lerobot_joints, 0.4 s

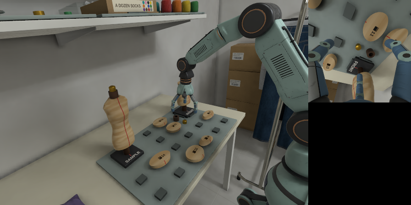R joints -1 16 98 1 51 -6, 490 9 140, 8 1 -100, 99 12 8, 126, tips 0 -71 147, 61 35 147, -61 36 146. Torso joints 156. Base. Camera -63 650 569, 72 -55 -41, -64 -76 -10
{"j1.pos": -0.7, "j2.pos": 15.7, "j3.pos": 98.0, "j4.pos": 0.6, "j5.pos": 50.5, "j6.pos": -6.5, "grip.pos": 89, "thumb_x.pos": 0.0, "thumb_y.pos": -71.3, "thumb_z.pos": 146.8, "index_x.pos": 61.4, "index_y.pos": 35.0, "index_z.pos": 146.8, "middle_x.pos": -61.1, "middle_y.pos": 35.7, "middle_z.pos": 146.4, "t1.pos": 155.7, "forward.pos": 0.0, "left.pos": 0.0, "turn_left.pos": 0.0}

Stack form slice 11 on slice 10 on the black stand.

{"j1.pos": -8.6, "j2.pos": 22.2, "j3.pos": 95.8, "j4.pos": -2.0, "j5.pos": 51.9, "j6.pos": 3.6, "grip.pos": 88, "thumb_x.pos": 0.0, "thumb_y.pos": -70.8, "thumb_z.pos": 146.1, "index_x.pos": 60.9, "index_y.pos": 34.5, "index_z.pos": 146.1, "middle_x.pos": -61.3, "middle_y.pos": 35.8, "middle_z.pos": 146.3, "t1.pos": 155.7, "forward.pos": -0.1, "left.pos": 0.2, "turn_left.pos": 0.0}
